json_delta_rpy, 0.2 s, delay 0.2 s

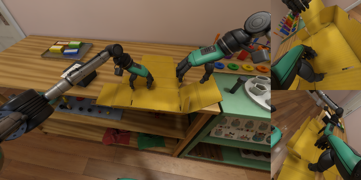R 494 -130 1011, 3 -1 -100, 0 100 -1, 63, tips 15 8 124, 21 86 126, 4 86 125, -12 87 121, -27 88 109. L 544 70 889, 0 -1 -100, -24 97 -1, 62, tips 15 -8 124, 21 -85 125, 4 -86 125, -12 -87 122, -28 -89 109. Base. Head 10 43. Camera 120 15 1335, 66 13 -74, 17 -98 -1

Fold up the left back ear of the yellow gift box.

{"right": {"position": {"x": 6.5, "y": 17.7, "z": -38.8}, "rotation": {"roll": 0.2, "pitch": -1.4, "yaw": 0.5}}, "left": {"position": {"x": 19.0, "y": 22.6, "z": 0.1}, "rotation": {"roll": -0.9, "pitch": -0.2, "yaw": 1.5}}}
